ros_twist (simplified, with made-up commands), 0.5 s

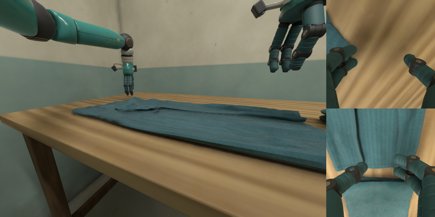R 534 -25 149, 0 0 -100, 98 18 0, 40, tips 0 -29 146, 12 28 147, -12 28 147. L 592 571 57, 19 17 -97, 75 61 26, 74, tips 0 46 145, 12 -45 146, -12 -45 147. Base. Head 34 15. Camera 165 53 116, 80 55 -26, 57 -82 0

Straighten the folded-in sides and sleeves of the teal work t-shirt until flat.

right_twist: {linear: {x: 0.000, y: 0.000, z: 0.000}, angular: {x: 0.00, y: 0.00, z: 0.00}}
right_gripper: {position: 0.041}
right_thumb: {thumb_x: 0.000, thumb_y: 0.000, thumb_z: 0.000}
right_index: {index_x: 0.000, index_y: 0.000, index_z: 0.000}
right_middle: {middle_x: 0.000, middle_y: 0.000, middle_z: 0.000}
left_twist: {linear: {x: -0.009, y: -0.008, z: 0.065}, angular: {x: -0.02, y: 0.03, z: -0.03}}
left_gripper: {position: 0.073}
left_thumb: {thumb_x: 0.000, thumb_y: 0.000, thumb_z: 0.000}
left_index: {index_x: 0.000, index_y: 0.000, index_z: 0.000}
left_middle: {middle_x: 0.000, middle_y: 0.000, middle_z: 0.000}
cmd_vel: {linear: {x: 0.000, y: 0.000}, angular: {z: 0.000}}
head: {pan: 0.00, tilt: 0.00}
